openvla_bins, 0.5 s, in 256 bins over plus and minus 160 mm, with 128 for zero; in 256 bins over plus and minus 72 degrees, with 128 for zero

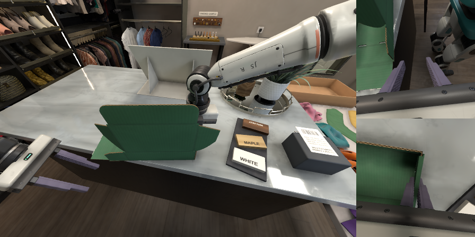R 58 86 496, 0 71 70, 100 -1 1, 9. L -283 186 388, 64 54 54, 1 70 -71, 58. Base. Head 0 45. Camera 434, 0 -71 -70

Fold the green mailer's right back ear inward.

128 128 128 128 128 128 0 171 99 158 128 137 119 116 128 128 128 128 128
